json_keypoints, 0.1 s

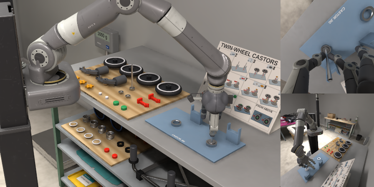R 630 -282 79, 4 6 -100, 41 91 7, 5, tips 0 -17 175, 30 95 176, 0 11 178, -30 95 176. Base. Camera -78 -1481 907, 29 85 -44, 95 -32 0
{"arm": {"points": [625.5, -289.6, 199.1, 625.3, -293.7, 78.6, 635.5, -271.0, 80.4], "thumb": [0.0, -16.9, 175.4], "index": [30.3, 95.3, 175.7], "middle": [0.0, 11.4, 178.3], "ring": [-30.3, 95.3, 175.7]}, "base": [0.0, 0.0, 0.000]}

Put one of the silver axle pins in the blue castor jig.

{"arm": {"points": [625.5, -289.7, 210.0, 624.3, -296.0, 89.2, 636.6, -268.9, 91.4], "thumb": [0.0, -19.9, 175.4], "index": [30.3, 94.9, 175.9], "middle": [0.0, 14.4, 178.3], "ring": [-30.3, 94.9, 175.9]}}
